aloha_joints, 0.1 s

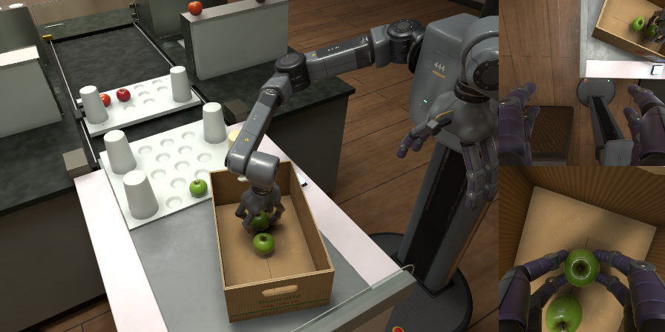R joints 71 34 -82 76 -112 93 42, 641 -156 31, -4 -20 -98, -100 1 4, 41, tips 23 -31 175, 22 29 175, -22 31 175, -22 -30 175. L joints 113 70 -82 116 -69 112 -38, 420 226 423, 0 0 -100, 0 -100 0, 151, tips 22 88 176, 22 -88 176, -22 -88 176, -22 88 176. Torso joints 716. Camera 1027 564 958, -34 -68 -65, -88 48 -4
[1.965, 1.216, -1.427, 2.033, -1.197, 1.959, -0.670, 1.00, 0.022, 0.088, 0.176, 0.022, -0.088, 0.176, -0.022, -0.088, 0.176, -0.022, 0.088, 0.176, 1.233, 0.601, -1.429, 1.328, -1.952, 1.621, 0.729, 0.27, 0.023, -0.031, 0.175, 0.022, 0.029, 0.175, -0.022, 0.031, 0.175, -0.022, -0.030, 0.175, 0.716]

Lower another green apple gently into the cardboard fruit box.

[1.965, 1.215, -1.427, 2.031, -1.197, 1.960, -0.670, 1.00, 0.022, 0.088, 0.176, 0.022, -0.088, 0.176, -0.022, -0.088, 0.176, -0.022, 0.088, 0.176, 1.233, 0.598, -1.429, 1.324, -1.951, 1.623, 0.726, 0.18, 0.023, -0.032, 0.175, 0.022, 0.028, 0.175, -0.022, 0.030, 0.175, -0.022, -0.029, 0.175, 0.716]
